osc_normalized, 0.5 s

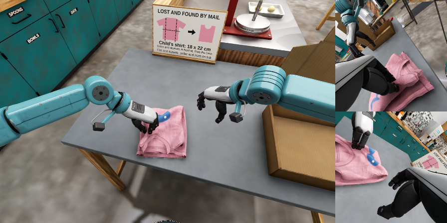R 492 -145 102, 0 0 -100, 78 63 0, 60, tips 15 10 125, 21 84 126, 4 85 125. L 447 68 58, 0 -5 -100, -4 100 -5, 0, tips 14 -36 126, 19 -51 126, 5 -50 126. Base. Head 0 52. Camera 143 0 556, 62 0 -79, 0 -100 0

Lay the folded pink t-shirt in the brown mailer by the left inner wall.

[0.000, 0.000, 0.000, 0.000, 0.000, 0.000, -0.25, 0.000, 0.000, 0.000, 0.000, 0.000, 0.000, 0.000, 0.000, 0.000, -0.008, 0.011, -0.107, -0.001, -0.012, -0.060, 1.00, 0.000, 0.000, 0.000, 0.000, 0.000, 0.000, 0.000, 0.000, 0.000, 0.000, 0.000, 0.000, 0.000, 0.000]
